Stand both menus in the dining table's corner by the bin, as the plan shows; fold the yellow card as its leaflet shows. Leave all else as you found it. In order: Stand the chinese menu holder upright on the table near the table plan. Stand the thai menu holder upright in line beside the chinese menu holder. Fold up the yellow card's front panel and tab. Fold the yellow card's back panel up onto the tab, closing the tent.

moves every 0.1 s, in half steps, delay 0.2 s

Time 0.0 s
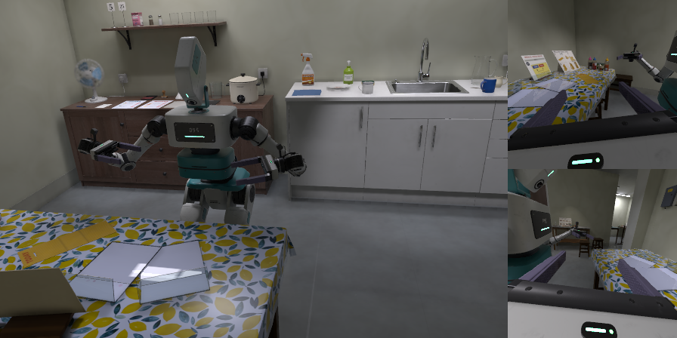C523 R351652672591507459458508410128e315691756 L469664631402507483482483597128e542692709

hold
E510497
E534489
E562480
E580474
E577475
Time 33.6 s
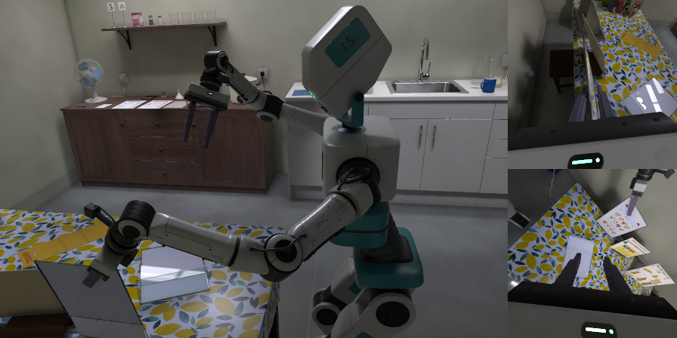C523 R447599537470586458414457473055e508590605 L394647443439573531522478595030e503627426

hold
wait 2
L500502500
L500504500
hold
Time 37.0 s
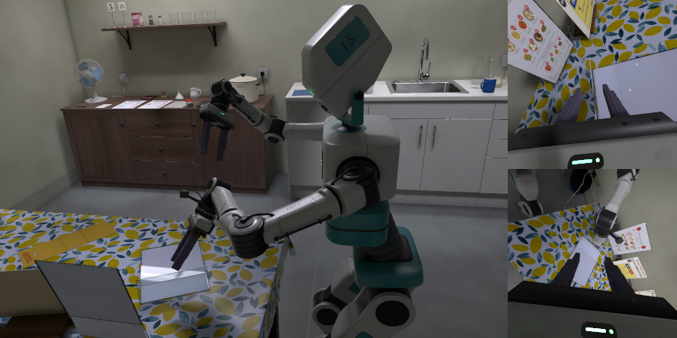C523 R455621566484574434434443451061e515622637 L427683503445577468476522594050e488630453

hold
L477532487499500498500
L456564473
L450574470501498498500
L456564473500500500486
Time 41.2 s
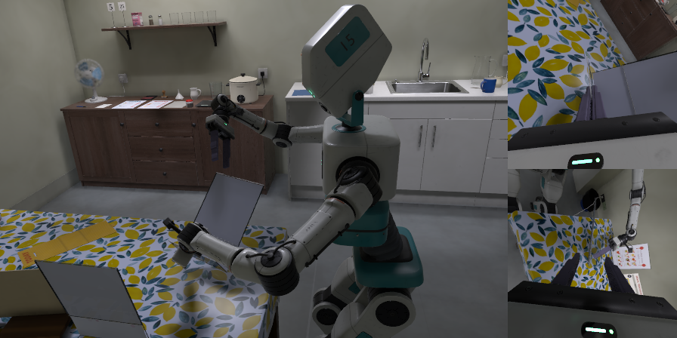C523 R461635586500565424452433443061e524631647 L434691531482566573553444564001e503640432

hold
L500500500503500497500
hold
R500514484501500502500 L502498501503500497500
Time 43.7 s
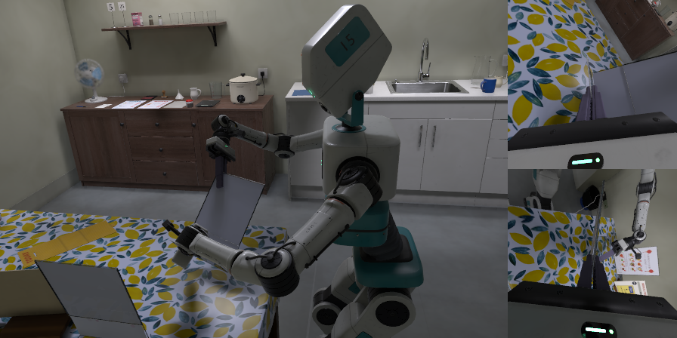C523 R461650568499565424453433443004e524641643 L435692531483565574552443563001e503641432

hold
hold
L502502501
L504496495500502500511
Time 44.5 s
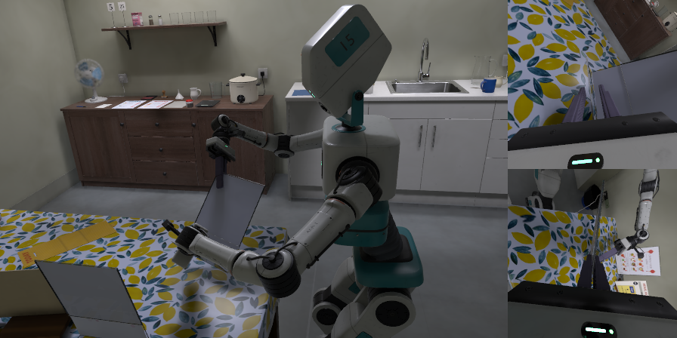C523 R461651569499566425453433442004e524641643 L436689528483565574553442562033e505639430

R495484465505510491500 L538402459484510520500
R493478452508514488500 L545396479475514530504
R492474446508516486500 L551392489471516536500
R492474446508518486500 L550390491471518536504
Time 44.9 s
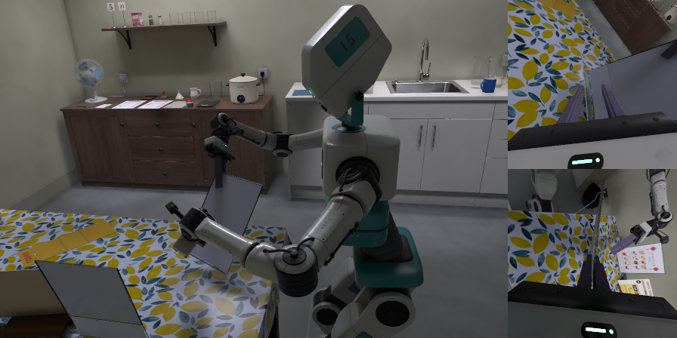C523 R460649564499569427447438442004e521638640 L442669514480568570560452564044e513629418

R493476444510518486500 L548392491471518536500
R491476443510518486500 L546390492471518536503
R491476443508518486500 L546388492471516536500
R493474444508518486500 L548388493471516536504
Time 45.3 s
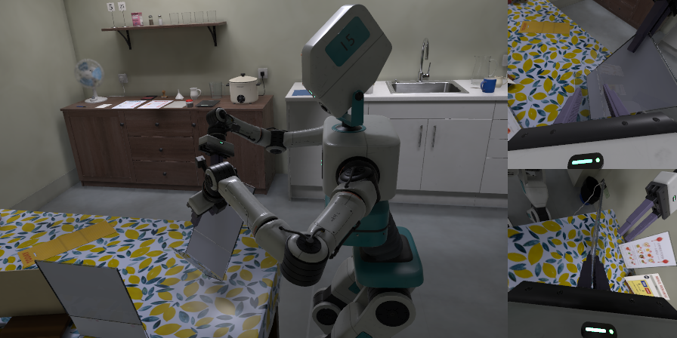C523 R458643551498577436432452445004e512629630 L454642511466575556578489562056e515617415

R492474446510518486500 L548388493471518536500e481448516
R494476448510516488500 L545396494474516534500e480448519
R496486468504510493500 L528436495484510520500
R498494491 L510478501
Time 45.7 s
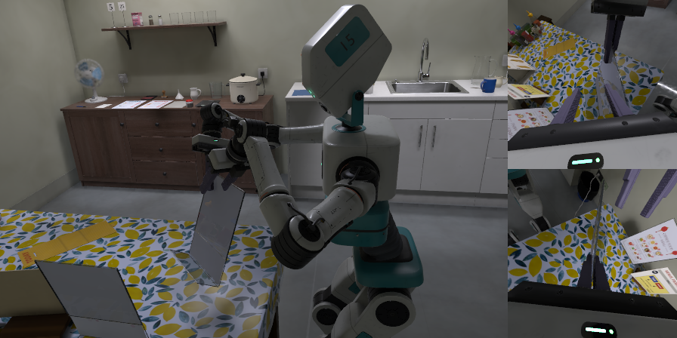C523 R457638539499583444420466451004e506619617 L464618509451575545583524551059e512607418

R498498501 L499498502500502500500
hold
hold
hold
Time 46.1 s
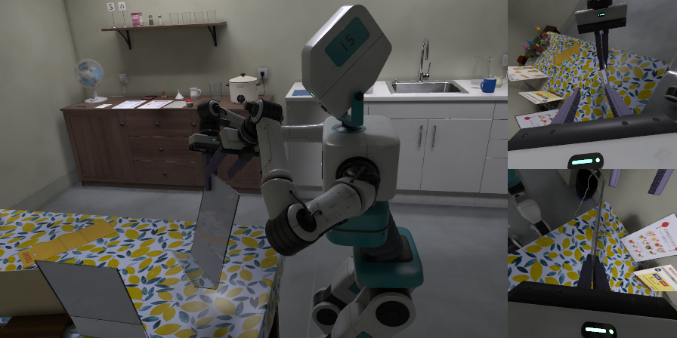C523 R456637536499583445418468453004e506618616 L467612509448574543583531547059e511606419

hold
R500498500496500499500 L525522528498500499500
L546546552
L522560556
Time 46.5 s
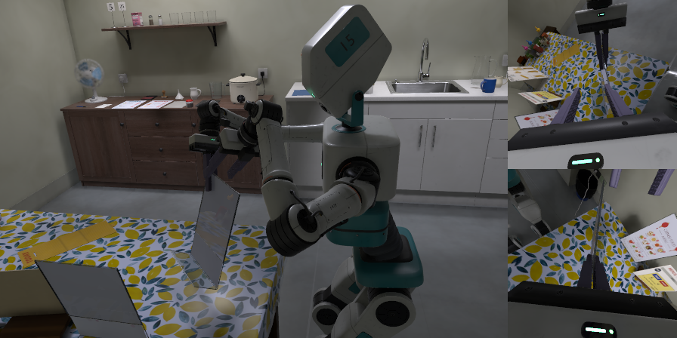C523 R456637536499583445418468453004e506618616 L467613510448573543583531547059e511606419

L483564547
L462566539500500500500
L459562534500500500476
R500496500496500501500 L465550530
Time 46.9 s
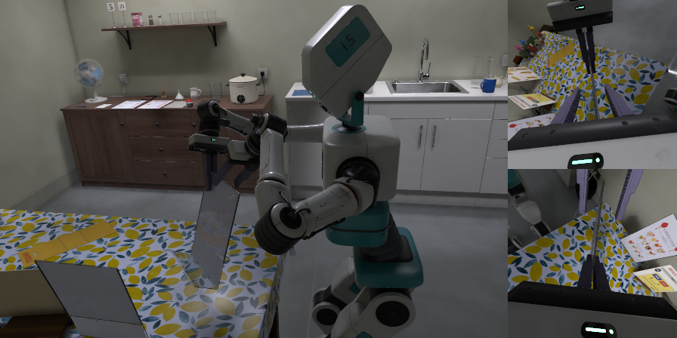C523 R456637536499583444417468453004e506619616 L469626521448574542583532547059e505608424

L473536522
L485520510
L495506503
hold
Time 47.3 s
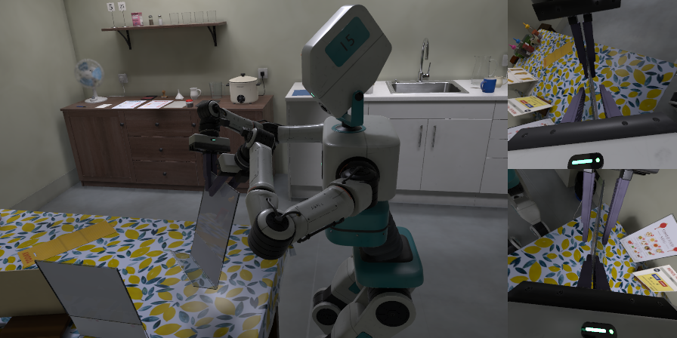C523 R456637536499582443418467454004e506619617 L462636527448574542583532547035e501613428

L500498500500500500464
hold
hold
hold
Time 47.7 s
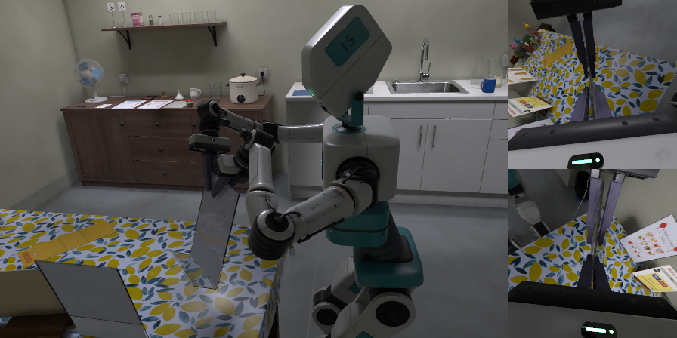C523 R456637536499582443418467454004e506619617 L462637527448574542583532547005e500613428

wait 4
L501500498
hold
hold
L501500498500500500500
hold
R500500500500498500521
hold
hold
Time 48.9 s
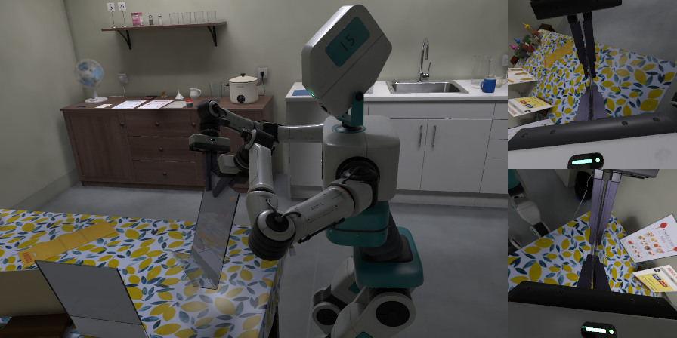C523 R456637536499582443417468454004e506619616 L462637527448574542583532547004e501614428

R501500502
R500494506500500500516 L501496502
R501460527
R502424552500500500514 L500496500
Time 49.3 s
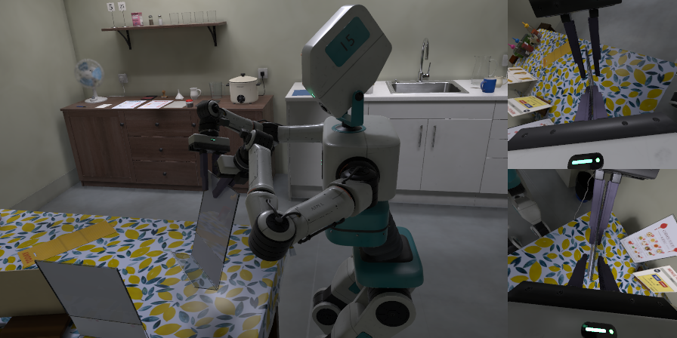C523 R456637536500583444418468453036e506619616 L462637526448574542583531547004e501614428

R503412563500502500500 L500496494501498502500
R504422561499508498500 L497498481504496501500
R506454552495524496500e522480556 L493502452507488496500
R510486546491540495500 L487502426510482493500e562500441
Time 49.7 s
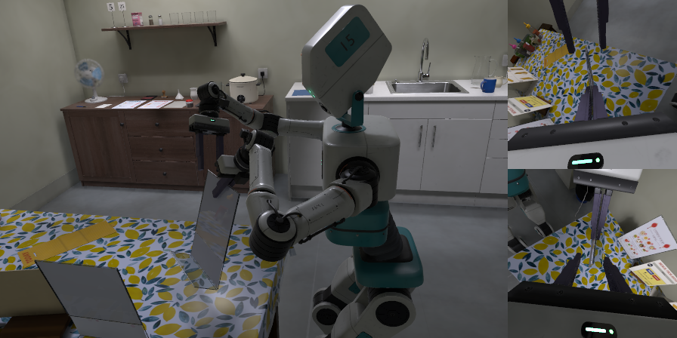C523 R456622547499582443417468455056e507611620 L462637526447574542582531548004e501614427

R512502545490546493500 L485502413510478493500e576496434
R512506545488546492500 L484502408510476493500
R510506546488548492500 L483504406511476491500
R510506546488548492500 L482504408511476491500
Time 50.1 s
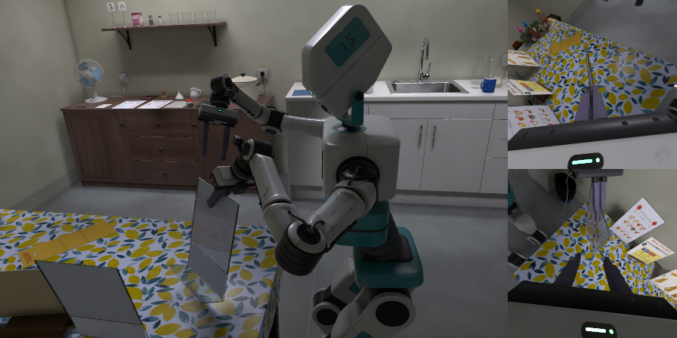C523 R459619559482578440406469488056e515613638 L458637507445573541575521563004e519614413

R512504547488546492500 L484502408511476491500
R511504549488546492500 L484504408511476491500
R511506549488548492500 L484504408511476491500
R511506549488548492500 L484504408511476491500
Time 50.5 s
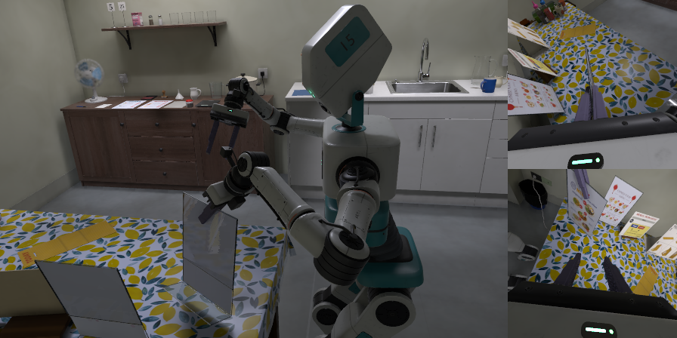C523 R461619568467574442406474521056e522617648 L455638489444574539565510575004e532613406

R513506551488546492500 L484504408511476491500
R513506551488546492500 L484502408513476491500
R513506551488548492500 L484504408511476491500
R513506551488548492500 L484504408511476491500
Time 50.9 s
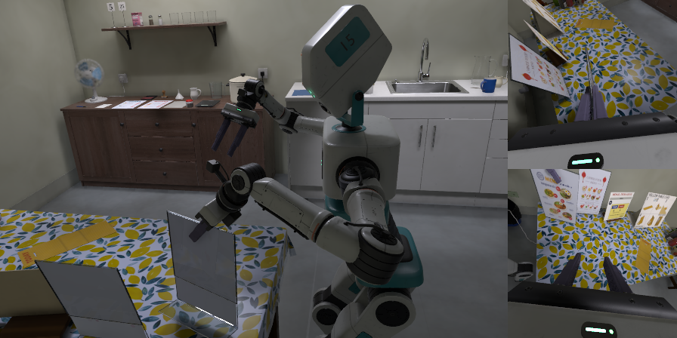C523 R464621579451571450419482555056e532619658 L451640469443574536551497586004e546611403

R513506551490548493500 L484502408511476491500e526500497
R515506552490548491500 L484502408513476491500e517502499
R515506552488548492500 L484504408513476491500
R513506549490544493500 L484504415510478493500
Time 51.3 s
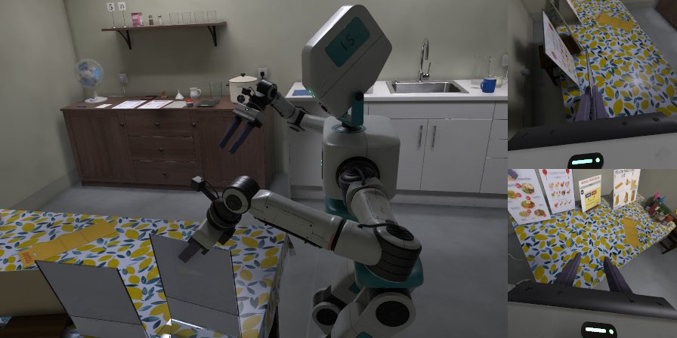C523 R466622590438570464444492582056e541620664 L448641449443575533534485593004e554610402

R510506532493526496500 L492502448505486495500
L499498483
R499500502501502498500
hold
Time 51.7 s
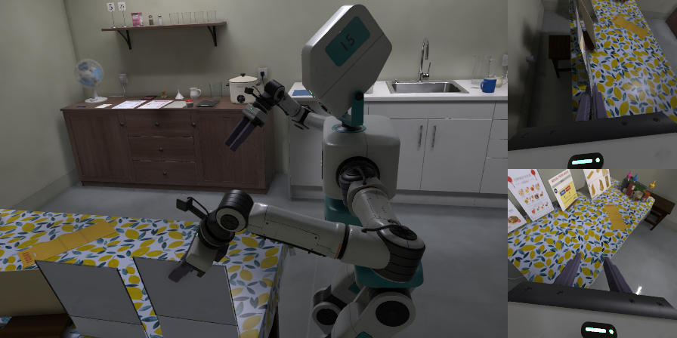C523 R469623599433570476466500594056e547619667 L445642434443576531521477595004e556610402

L500500500
hold
hold
hold
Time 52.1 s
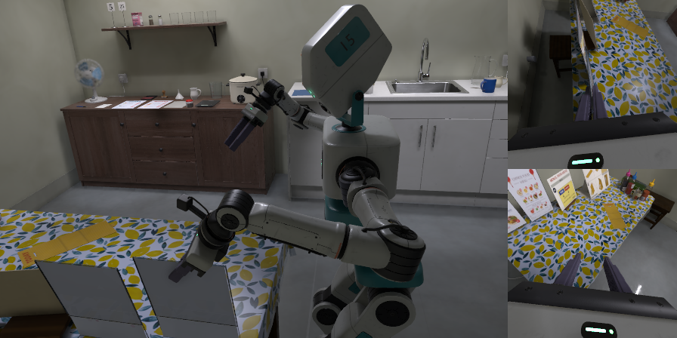C523 R469623599434571477467500594056e546618667 L445642434442576531522478595004e556610402

hold
L494514490
L490528483
L494530486
L498520493501500498526
L501508498
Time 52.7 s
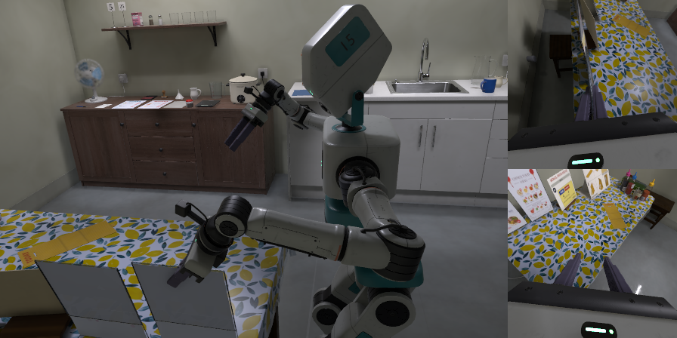C523 R469623599434571477467500594056e546618667 L444645433442576531522478595004e556610402

L502506501500500500500
L500504500
hold
hold
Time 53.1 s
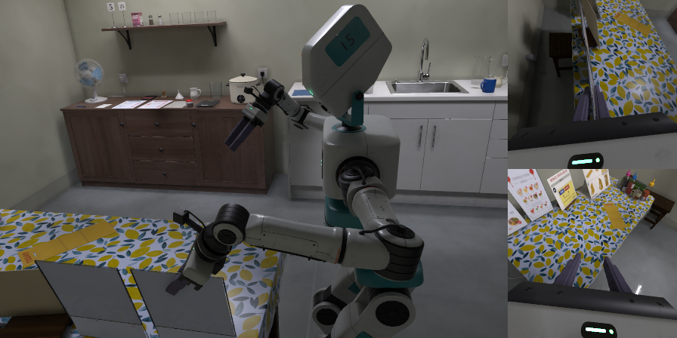C523 R469623599434571477467500594056e546618667 L443648432443576531522477595021e555609402

hold
hold
R502502501 L499450489
R502502499 L495406482
R502500499499500502500 L496404501499502502500
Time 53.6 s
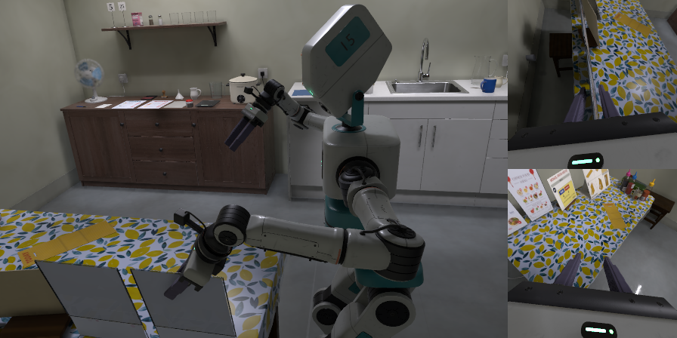C523 R469623599434571477467500594056e546618667 L443644431443576531522477595030e555610402

L495430532499504502500
L495458571497506503500
L494482604494508507500
L496494617493508509500
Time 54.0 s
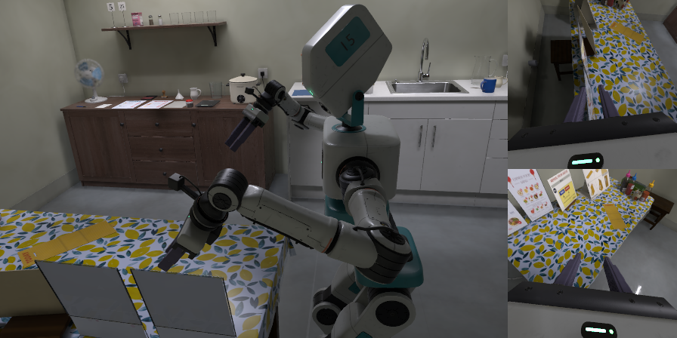C523 R469623598433571476467500594056e547618667 L442628435442575532524478595030e549610402

L500496618495510509503
R500500500 L505492618495512509500
L509492617495512509510
L515492618495514509500
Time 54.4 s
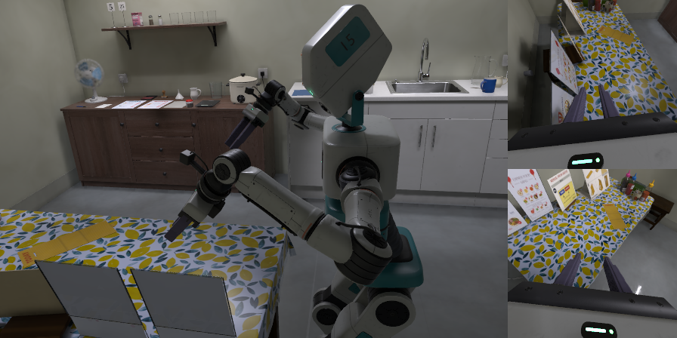C523 R469623598433571476467500594056e546618667 L442626463440573533533485593030e538612404

Re498500499 L519492617495514509508e442500523
L524492615493514510500
L526488615492516512507
L528490616495516511500
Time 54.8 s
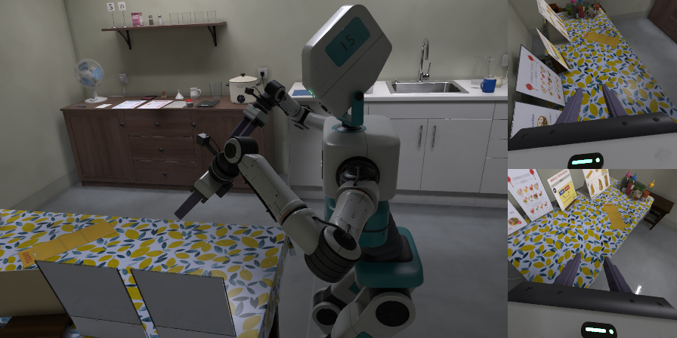C523 R469623598433571477467500594056e546618667 L446624489438570535542493590048e525613410

L526492607495514509500
L517496567496508505500
L506498522
hold
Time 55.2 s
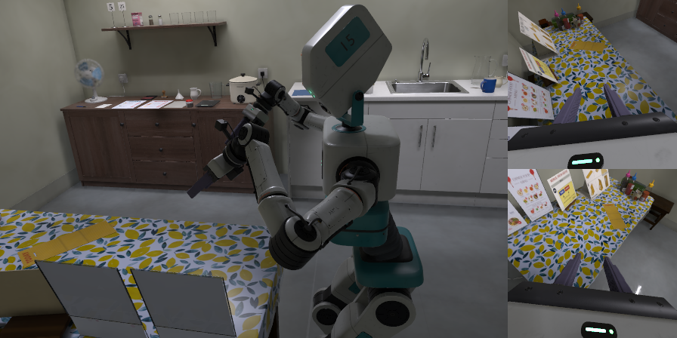C523 R469623598433571477467500594056e546618667 L451623509437567538551499586055e512612418

hold
hold
hold
B498500497
B491500489
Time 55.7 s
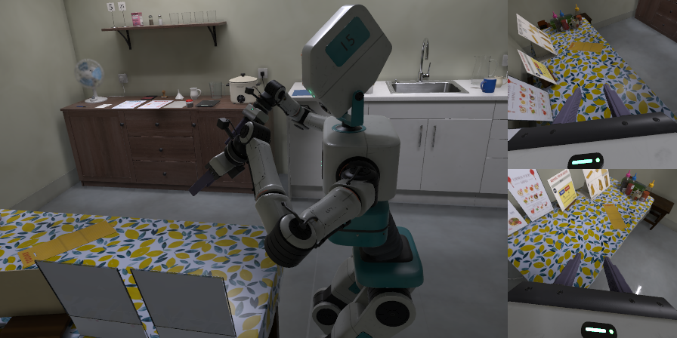C523 R469623598433571476467500594056e546619667 L452623510436567538551499586055e510612419

R502500501 B482500476
R506498502 L503498503499502502500 B473501463
B465502452
R502500500 B458502443
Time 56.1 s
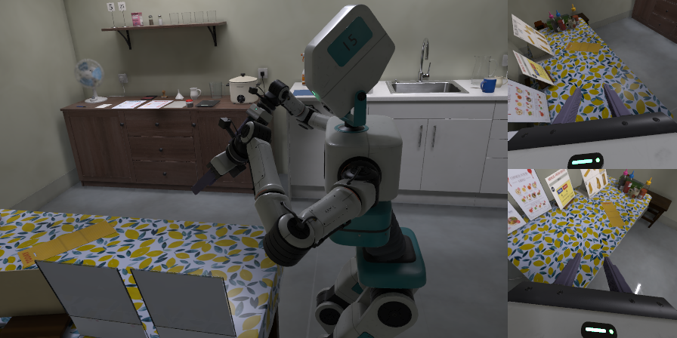C523 R477624603432571480471500596056e562619668 L455623516439567542556499583055e509612423

R502500500500502500500 B452502436
L502498502 B448503430
R502498500 B445504426
B444504425
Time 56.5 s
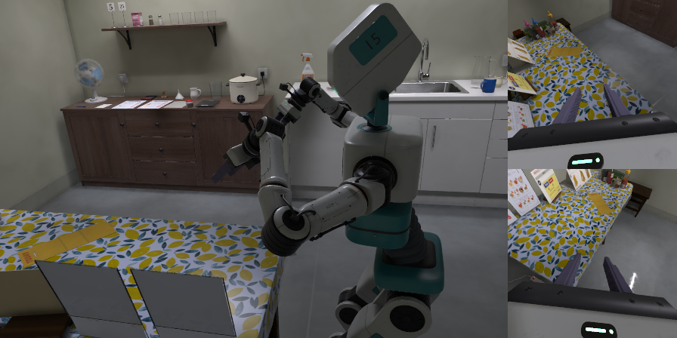C523 R510624616430571493490500599056e608619664 L472623534447567552570500571055e508612434

B445504426
B448504429
B452503433
B457503441
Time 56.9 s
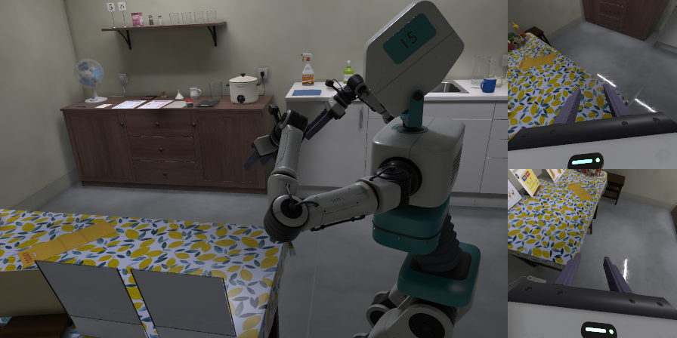C523 R549623623429570507510500599056e647618652 L495622550459567562583500556055e509612443

B464502450
L497502499 B471501461
R496502499 L497502499 B480500472
B489500484
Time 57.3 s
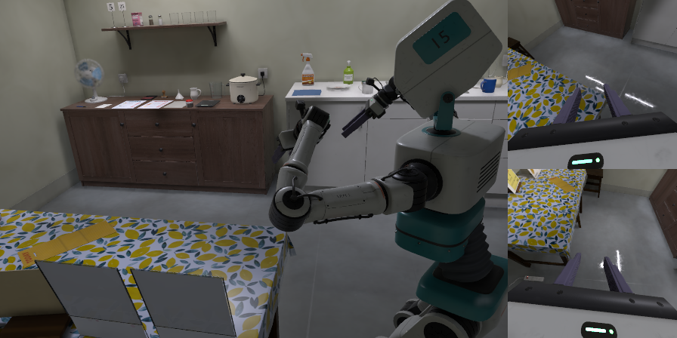C523 R584623622432570520528500596056e686619633 L518622561470567568592500540055e512612453

R496500500 L496500500 B499500493
L496502500 B508500492
R497502503 B518500483
B528499471
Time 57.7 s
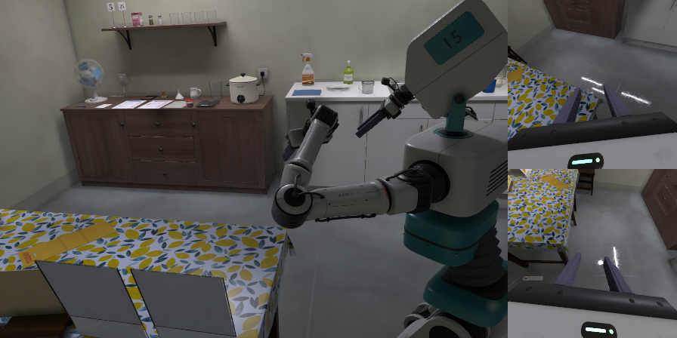C523 R594623621433570524534500594056e697618627 L524622564475567570594500534055e512612458

L500502504 B537499461
R502502504 B544498452
B551497445
L501500502 B557497439
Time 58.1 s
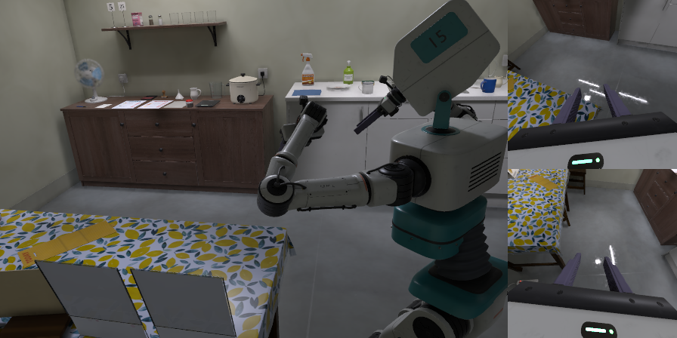C523 R596623633435571529541500591056e699618630 L523622581480567572596500527055e503612475

B562496435
B566496431
B567496429
B567496428
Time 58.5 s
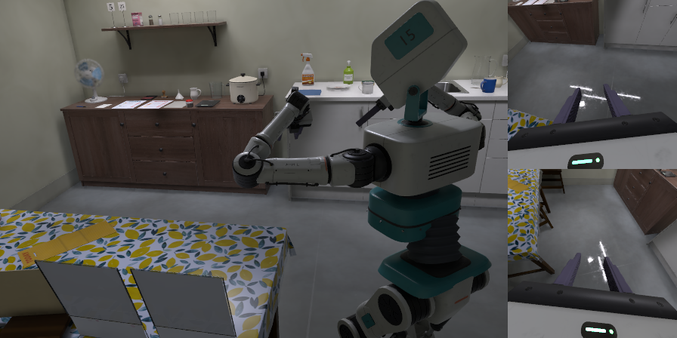C523 R609623663443571542559500580056e710618640 L526623628496567574600500506055e483612536

R501500499 B566495430
B564495433
B560496437
B554497442
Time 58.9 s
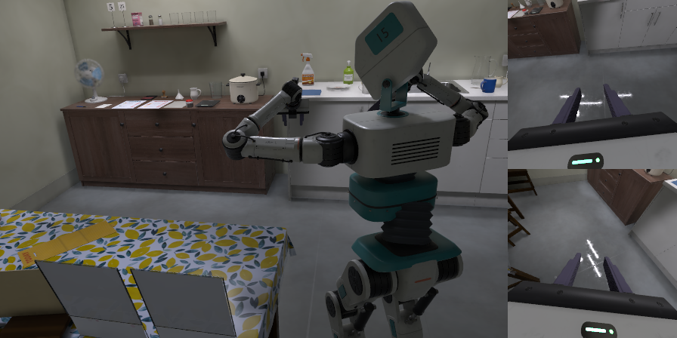C523 R625623688452571552574500568056e719618645 L537623669510567574599500487055e477612580

B547498449
B540499457
B532499467
R498498499 B522499477
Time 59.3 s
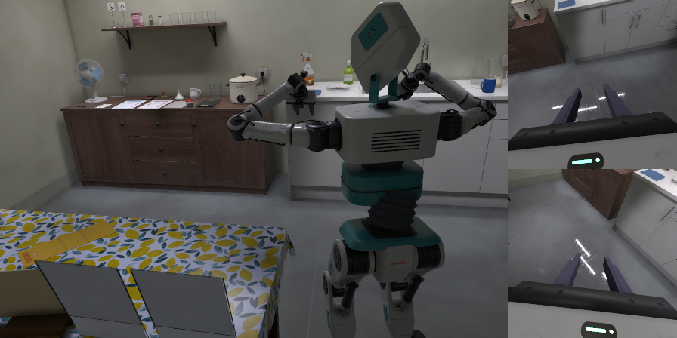C523 R645624708462571560584500553056e729618649 L555623705523567571595500469055e480612628

R498498499 L499498497 B512500486
R496498498 L497498496 B505500496
L497498497 B503500504
B505500509
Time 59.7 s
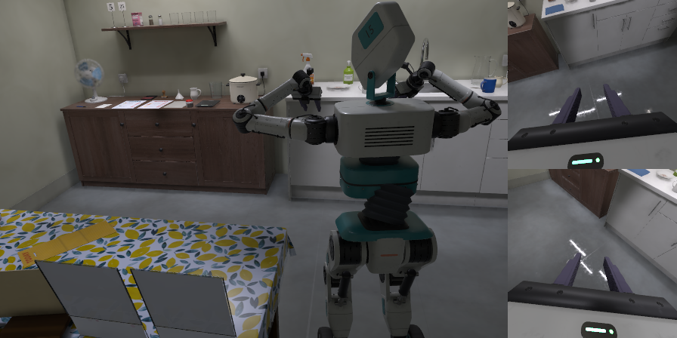C523 R655624716467571563588500547056e734618650 L565623720529567569592500462055e483612649

R502502501500498500500 B508501513
B512501519
R500500500 B516500524
R497500501 L497502501500498500500 B519500528
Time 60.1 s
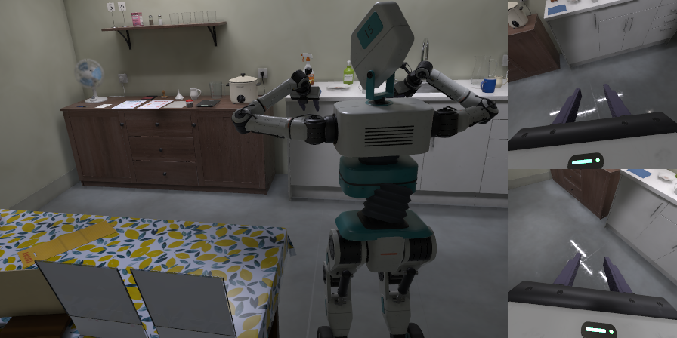C523 R651624719465571562587500549056e732619655 L561622720527567569593500464055e482612647

B521501533
B524501538
B527501542
B530501547
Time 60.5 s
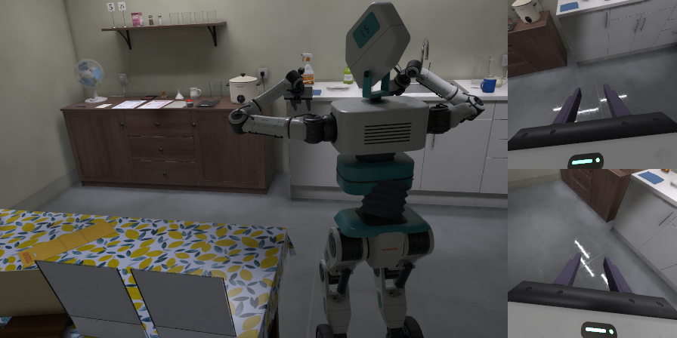C523 R638624731459571558581500558056e724619679 L548623724519567572597500475055e476612642

R499500502 L500500500 B532501551
B535502555
B537502559
B539502562
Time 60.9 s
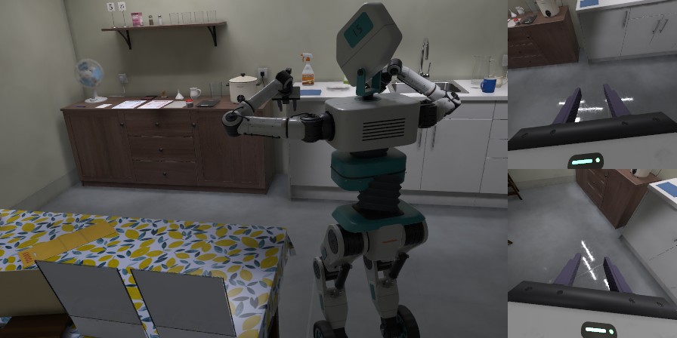C523 R620624746452571552573500568056e714619702 L532623727510567574599500487055e472612637

B542502565
B544503569
B545503572
B547503574
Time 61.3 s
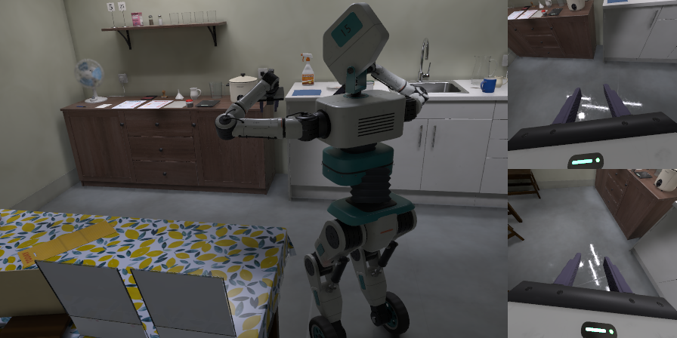C523 R586623764442571540557500582056e682619746 L504622727494567574600500509055e463612625

L499500498 B549504577
B550504579
R497500499 B551504581
B551504582
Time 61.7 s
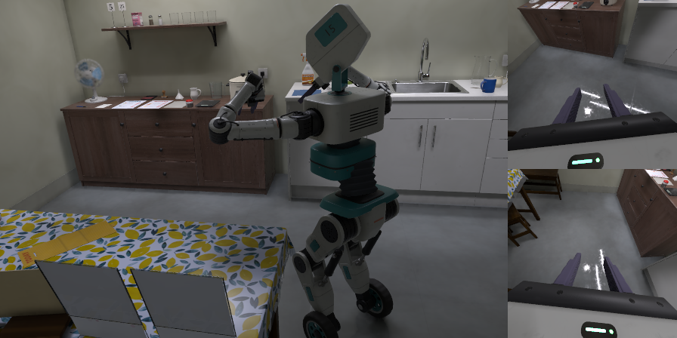C523 R551624774435571528540500592056e654619772 L478622721479567572596500528055e459612615

B552504583
B553504584
B554504585
B554504586
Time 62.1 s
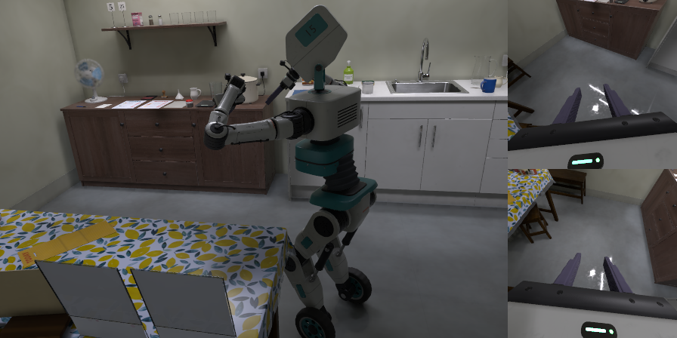C523 R506624776430571511515500599056e606619800 L449623707462567564586500551055e457612599

B554504586
L500500498 B554504585
B554504584
B553504584
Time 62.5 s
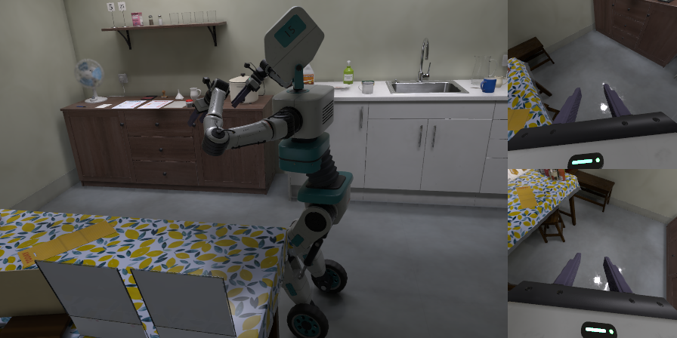C523 R460624766430571492489500599056e550619816 L423623684446567552569500572055e459612583

B552504583
B551504581
B550504579
B549504578
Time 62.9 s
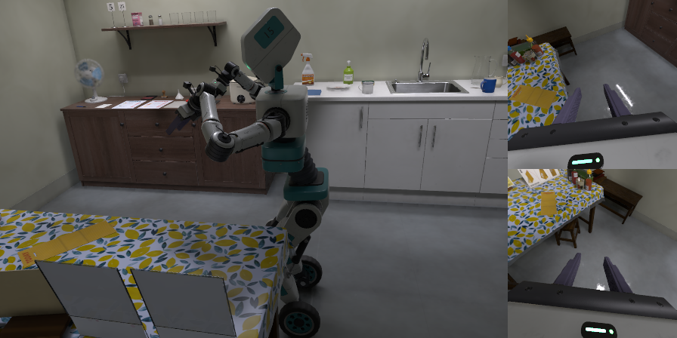C523 R414624742435571472461500592056e480619814 L402623653434567534546500589055e466612564

B548503576
L500500500 B546503573
B544503570
B542503567
